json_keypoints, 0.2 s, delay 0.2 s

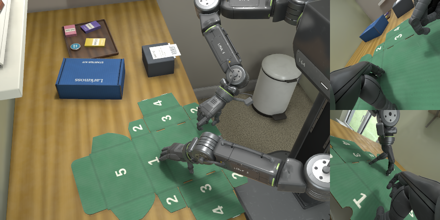R 455 -47 39, 20 12 -97, 94 26 23, 28, tips 13 11 91, 13 67 91, 5 36 63, -8 34 56, -18 33 50. L 589 37 14, 0 0 -100, -53 85 0, 81, tips 13 11 103, 18 -89 104, 3 -90 105, -11 -90 102, -24 -88 86. Base. Camera 857 609 958, -24 -63 -74, -94 34 1
{"right": {"points": [431.1, -61.8, 155.2, 432.7, -53.5, 33.2, 477.5, -40.9, 44.0], "thumb": [13.0, 11.3, 90.6], "index": [13.2, 67.0, 91.3], "middle": [5.3, 36.4, 62.9], "ring": [-8.3, 33.7, 55.6], "little": [-18.2, 32.6, 49.7]}, "left": {"points": [589.1, 37.2, 134.5, 562.8, 79.8, 14.4, 616.0, -5.6, 14.6], "thumb": [12.8, 10.6, 103.2], "index": [18.0, -89.4, 104.1], "middle": [3.4, -89.6, 105.1], "ring": [-10.5, -90.1, 102.1], "little": [-23.6, -87.9, 85.7]}, "base": [0.0, 0.0, 0.000]}

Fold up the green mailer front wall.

{"right": {"points": [387.7, -42.5, 131.8, 402.2, -24.8, 11.6, 445.1, -11.2, 28.4], "thumb": [12.9, 11.0, 90.6], "index": [13.2, 67.4, 91.5], "middle": [5.3, 36.4, 63.0], "ring": [-8.3, 33.7, 55.9], "little": [-18.0, 32.6, 49.5]}, "left": {"points": [588.6, 37.2, 123.1, 562.2, 80.1, 3.1, 615.4, -5.3, 3.0], "thumb": [12.5, 10.2, 103.8], "index": [17.9, -89.3, 104.2], "middle": [3.4, -89.5, 105.2]}, "base": [-0.1, 0.0, 0.000]}
